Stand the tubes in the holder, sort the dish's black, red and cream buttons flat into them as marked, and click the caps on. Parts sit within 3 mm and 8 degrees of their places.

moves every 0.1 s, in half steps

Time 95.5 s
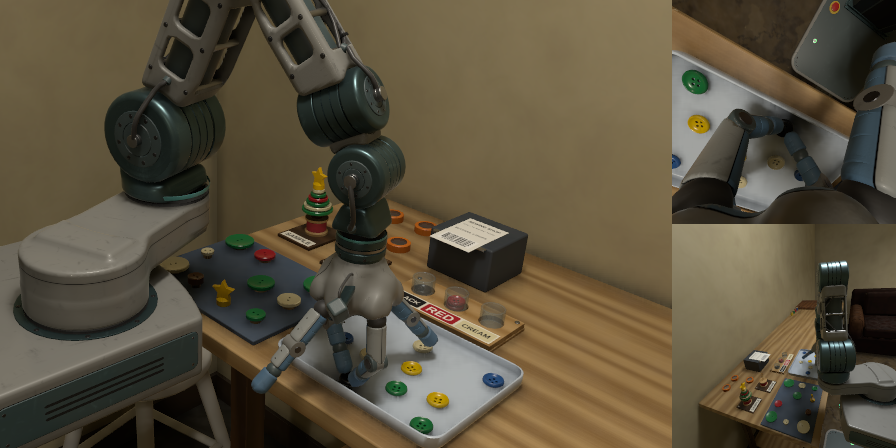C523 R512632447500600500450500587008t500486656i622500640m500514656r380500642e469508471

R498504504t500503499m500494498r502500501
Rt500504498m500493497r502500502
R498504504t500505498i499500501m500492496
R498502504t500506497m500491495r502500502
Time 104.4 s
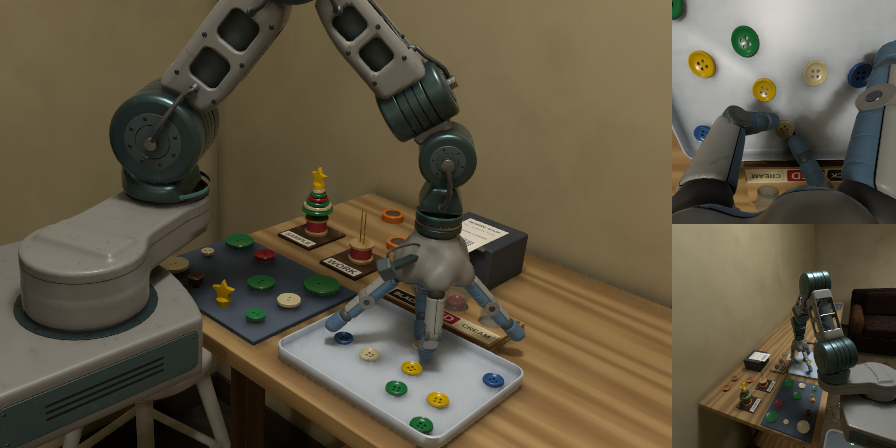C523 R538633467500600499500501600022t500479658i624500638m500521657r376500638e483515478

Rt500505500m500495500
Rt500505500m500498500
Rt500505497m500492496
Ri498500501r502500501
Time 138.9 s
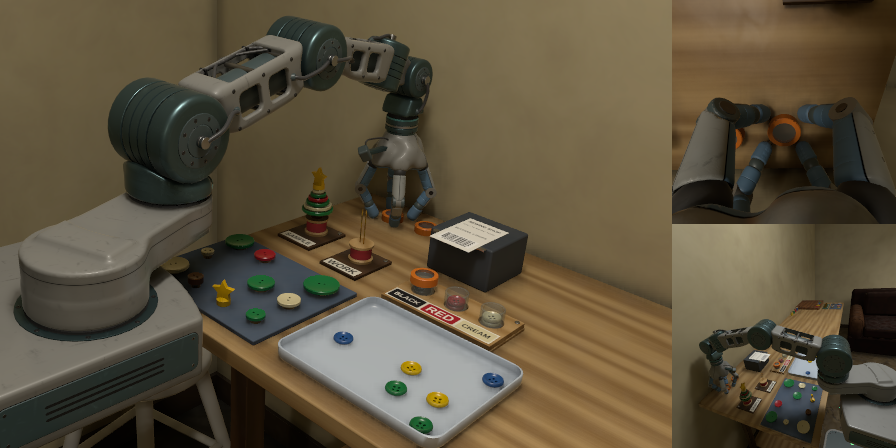C523 R536634581500600500500500600053t500464657i536500657m500536657r464500657e486553532

hold
Rt500505500i496500500m500496500r504500500
hold
Rt500505500m500496500
Rt500505500i496500500m500496500r504500500
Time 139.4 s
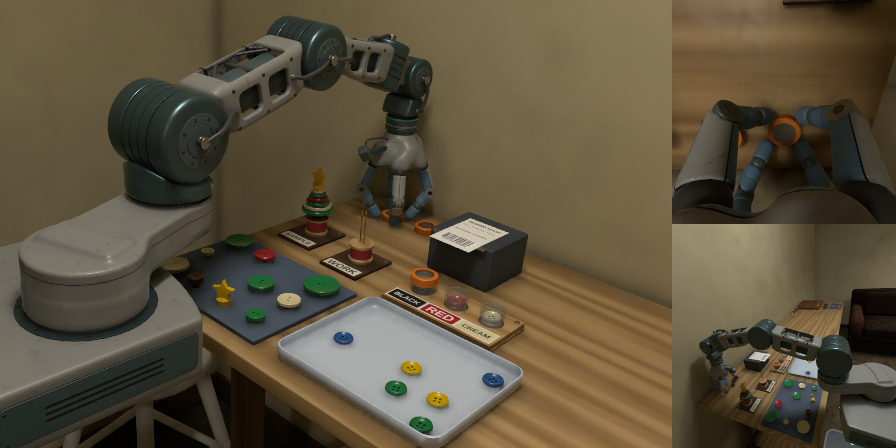C523 R536634581500600500500500600044t500469657i532500657m500532657r467500657e486553532

Rt500505500m500496500r504500500
Rt500505500i496500500m500496500
Rt500500499i496500501m500501500r504500501
Rt500499500r499500501
Rt500507497i493500497m500490496r508500497
Rt500519492i476500488m500473488r524500488
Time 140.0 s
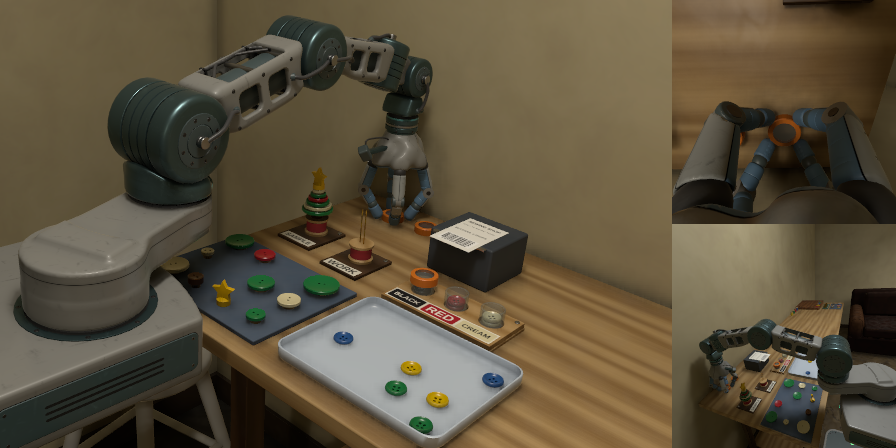C523 R536634581500600500500500600039t500472657i528500658m500531657r470500658e486553532

Rt500528485i463500476m500460477r538500476
Rt500529484i460500474m500458474r541500474
Ri461500474
Rm500458473
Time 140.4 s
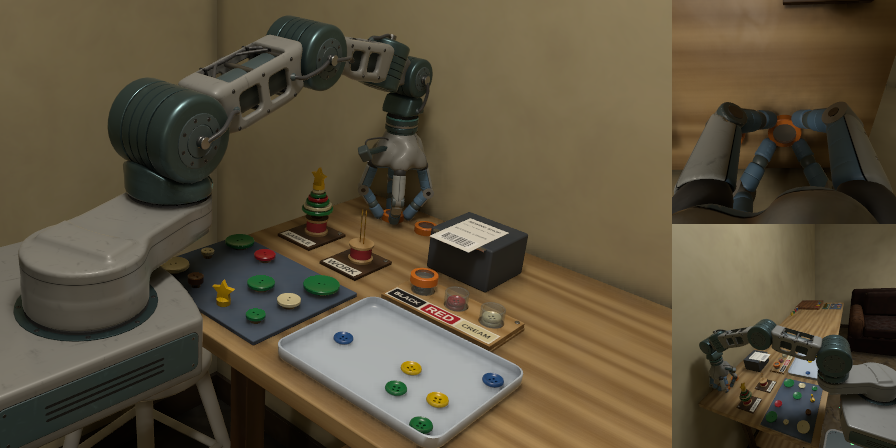C523 R535634581500600500500500600035t500475656i526500656m500529657r472500657e486553532

R502490503
R501464504
R501434502
R500410500498496501500
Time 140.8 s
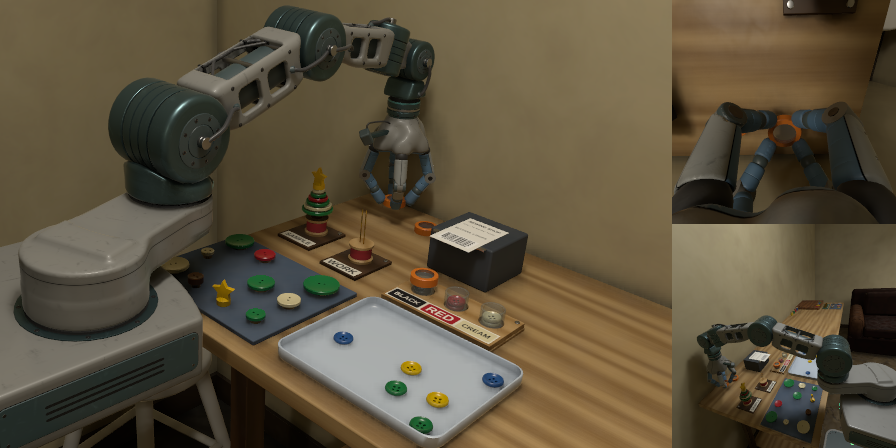C523 R536624581500600500500500600035t500475656i526500656m500529657r472500657e485549531

R500404486498494501500
R498410465500494500500
R498430439500494500500
R496456418e494416425
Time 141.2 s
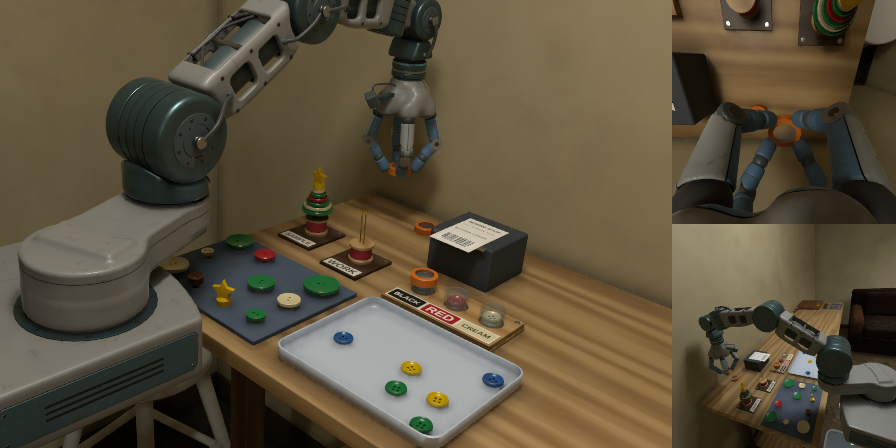C523 R535606571500600501495499600035t500475656i526500656m500529657r472500657e482535525

R496480404498496501500e493426421
R493494399497494499500
R495500395497494499500
R495502395498494501500
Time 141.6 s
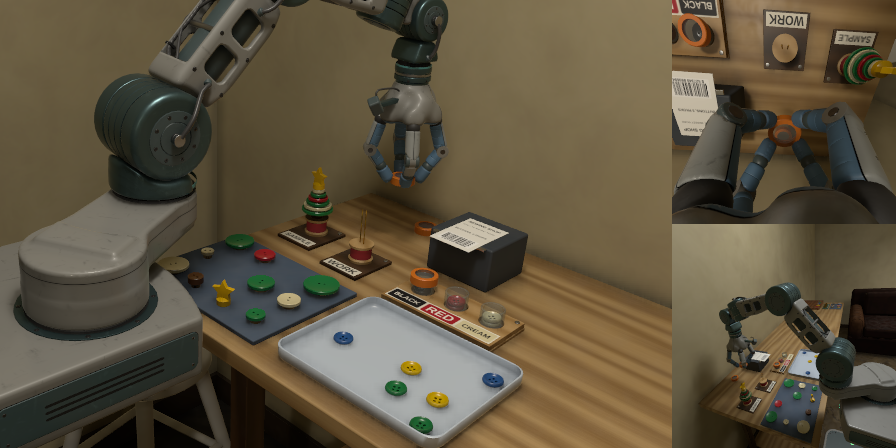C523 R535604549501600501491499600035t500475656i526500656m500529657r472500657e475521513

R498504396498494501500
R505504396498494501500
R514504397498494501500
R522502399498496501500
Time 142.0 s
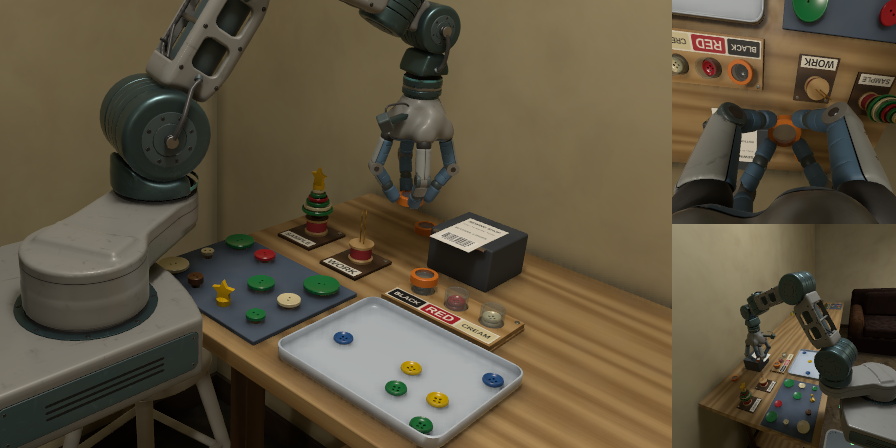C523 R537604527500600501486499599035t500475656i526500656m500529657r472500657e472513501

R533502401497496499500
R542502405497494499500
R547504409498494501500
R548502413498496501500
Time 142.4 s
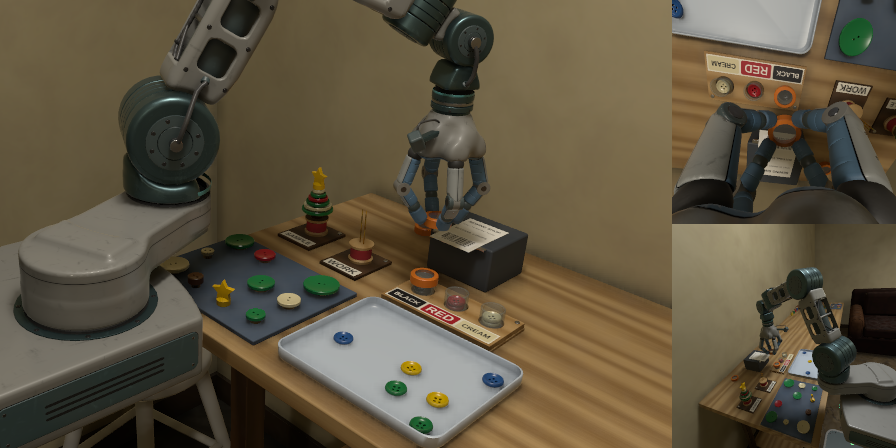C523 R546604507500600500483500598035t500475656i526500656m500529657r472500657e476511493

R543502424498496501500
R535502441
R521502462499498498500
R509502484i462500475m500458472r539500475
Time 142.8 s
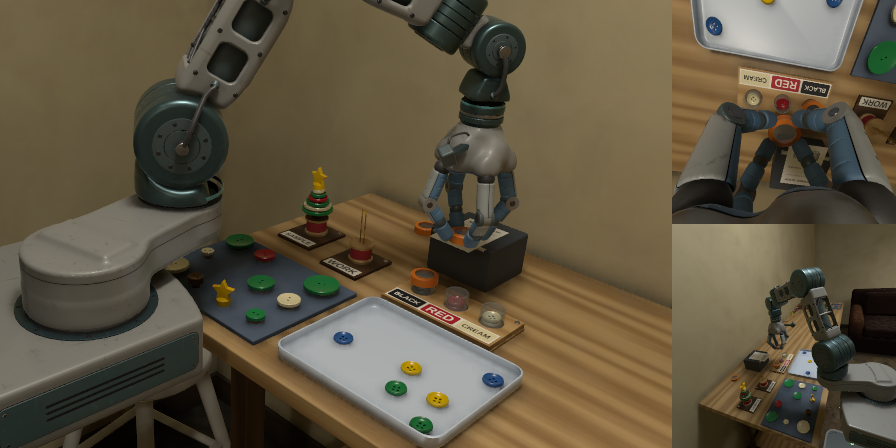C523 R553604495500600500481500598035t500475656i526500656m500529657r472500657e481511487

hold
hold
hold
hold
R495502503
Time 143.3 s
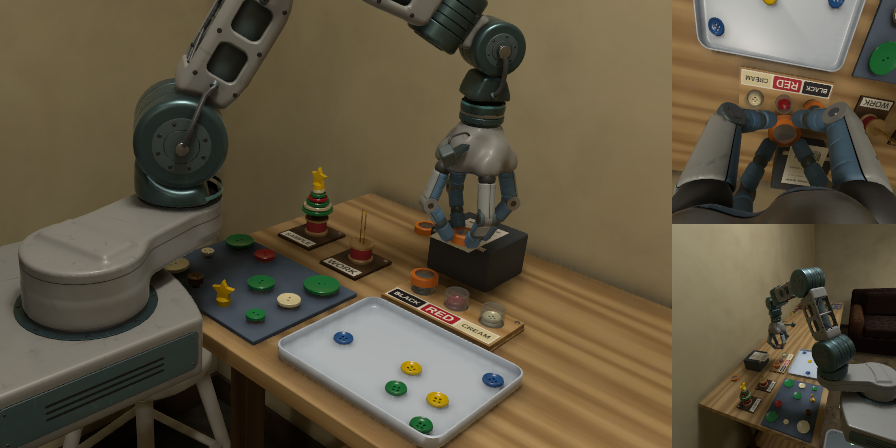C523 R553604495501600500481500598035t500475656i526500656m500529657r472500657e481511487

hold
hold
hold
R497524502
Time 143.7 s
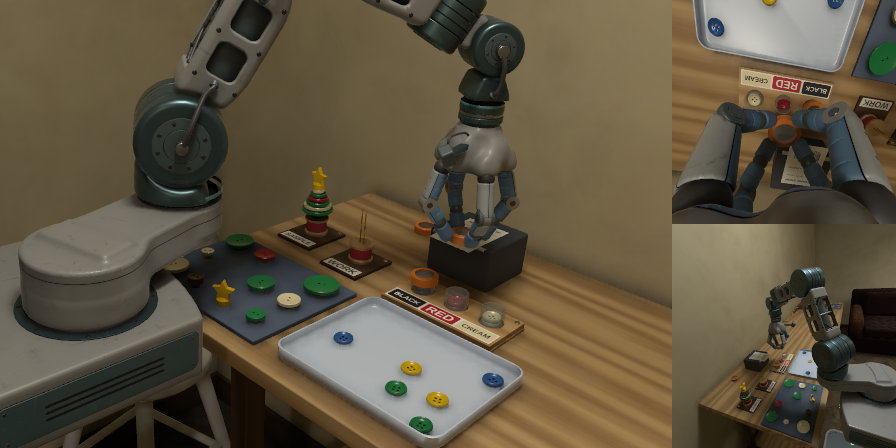C523 R552604495501600500481501598035t500475656i526500656m500529657r472500657e481511487

R498548501
R498570501e559532487
R500576500e563536487
R497570502e562534485
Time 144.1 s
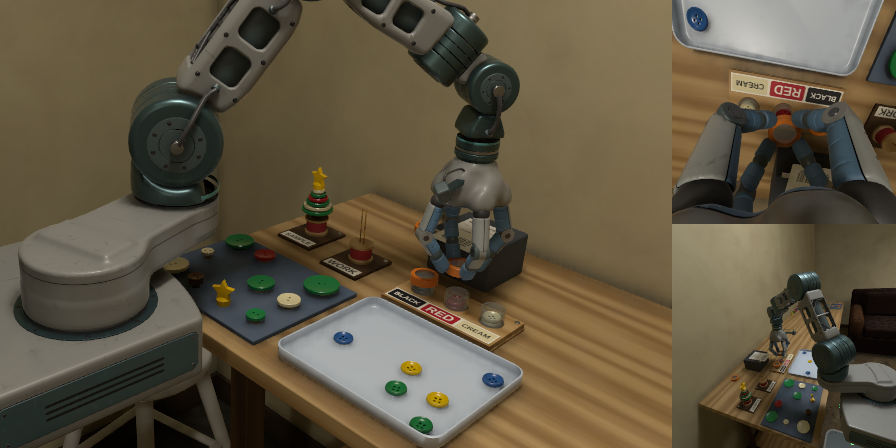C523 R552618495500600500481501598035t500475656i526500656m500529657r472500657e486515488

R498560501500500500500e557530481
R497544502e550528481
R498530504
R498514504
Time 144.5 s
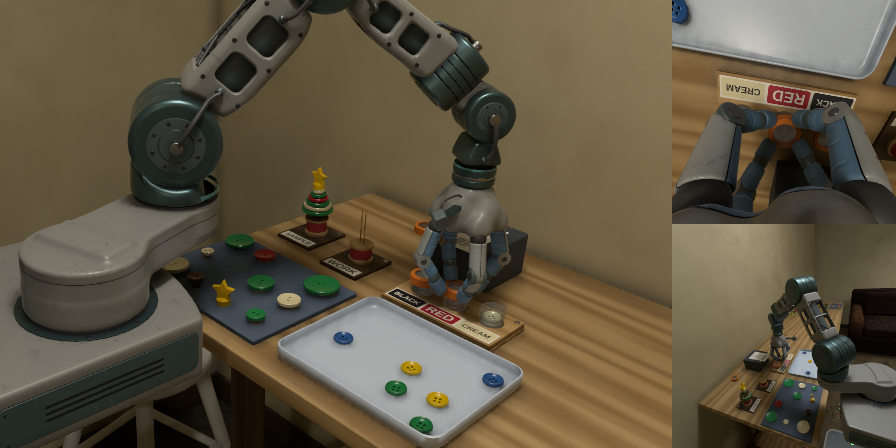C523 R553626495500600500481500598035t500475656i526500656m500529657r472500657e490518489

hold
hold
R497502502
hold
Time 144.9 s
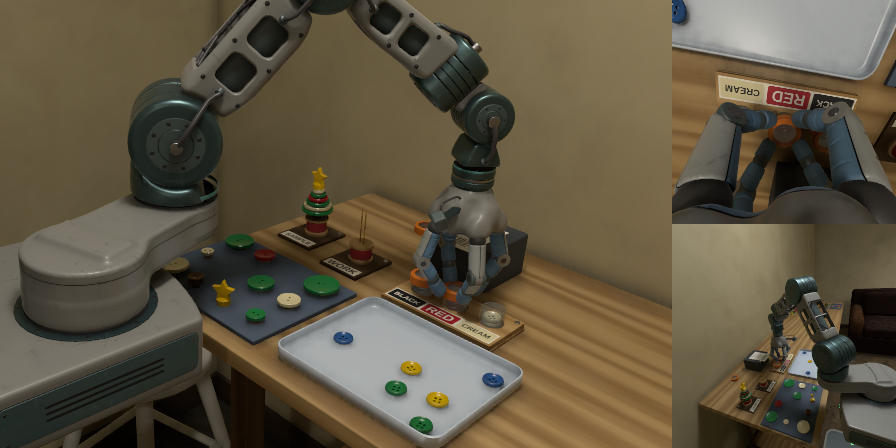C523 R552626495500600500481500598035t500475656i526500656m500529657r472500657e490518489

R498502501
hold
hold
Ri462501476m501457472r539501476
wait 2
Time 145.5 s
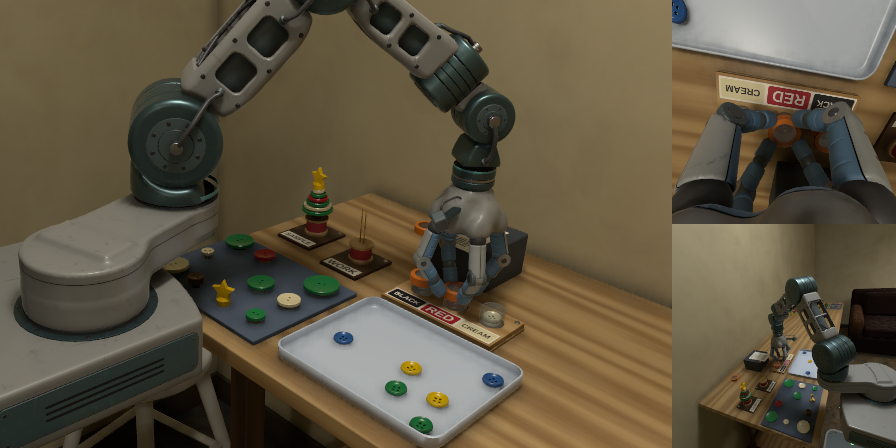C523 R553626495500600500481500598035t500475656i526500657m500529657r472500657e490518489

R498506501
R497512502
R496516501
R496520501
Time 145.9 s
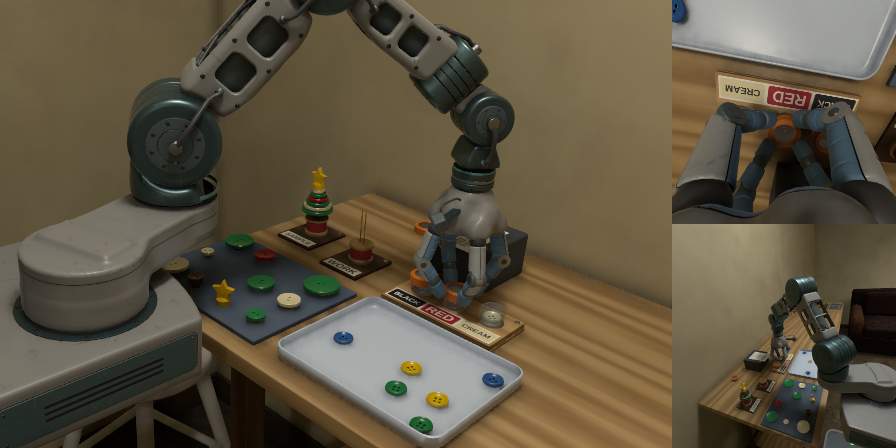C523 R553627495501600500480500598035t500475656i526500656m500529657r472500657e490518489

R496522501
R496524501i462500474m500459473r540500474
R496524501
hold
R496524501
hold
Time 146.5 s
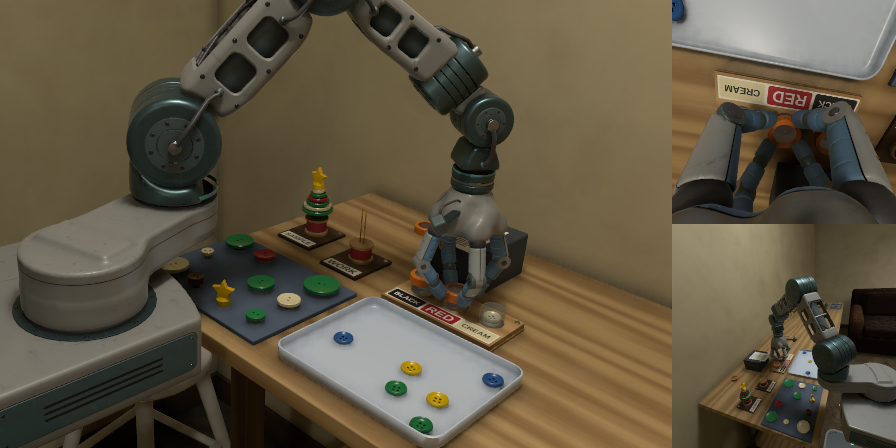C523 R553627495501600500480500598035t500475656i526500656m500529656r472500656e491519489

hold
R496516501t500515494i479500490m500477490r522500490
R496510501t500499500i500500501m500500501r501500500
R496510501t500498500i502500500m500502500r498500500
Rt500496500i504500500m500504500r496500500
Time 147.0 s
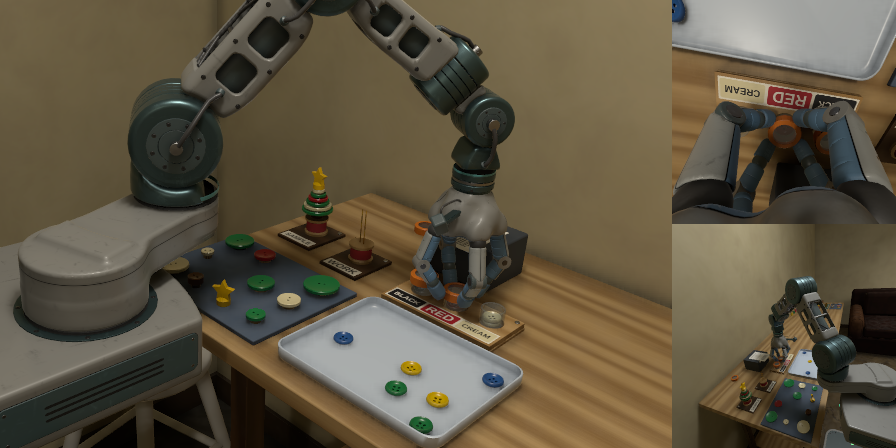C523 R553628495500600500481500598040t500472657i528500657m500531657r470500657e490519489

Rt500489500i510500500m500509500r490500500
R497500502t500488501i511500501m500511500r489500500
R498476504i508500500m500507500r493500500
R497450507t500497500i504500500m500502500
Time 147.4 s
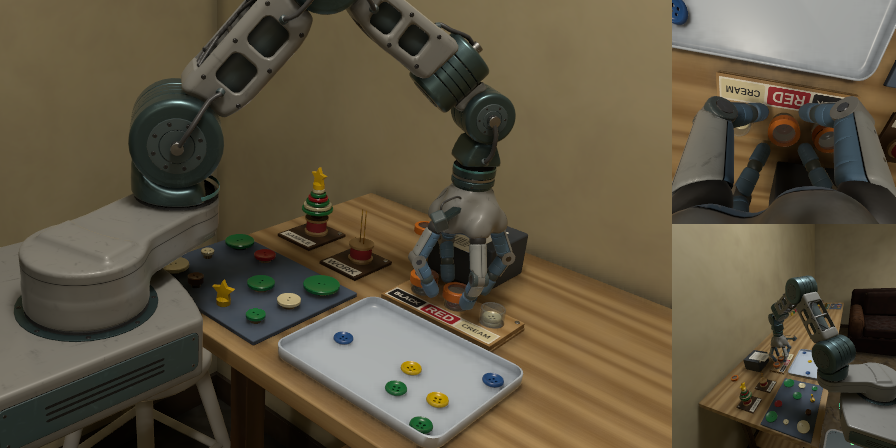C523 R553625495500600500481500598061t500461657i539500657m500541657r460500657e490518489

R498428518500502500500i501500500m500499500
R495422537500504500500r501500500
R494436564500506500500
R495458587500506500500
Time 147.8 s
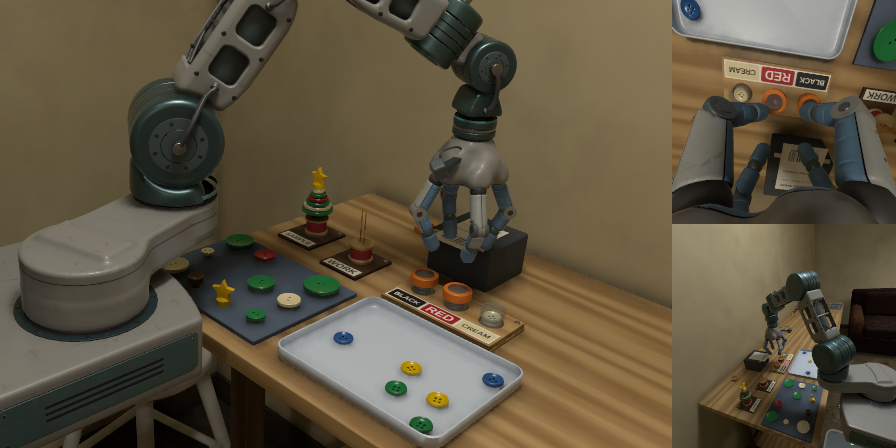C523 R552610504501600500484500599060t500461657i539500657m500540657r461500657e483514490

R495480601500506500500
R495496604501506502500
R495502604501506502500
R495504604500506500500
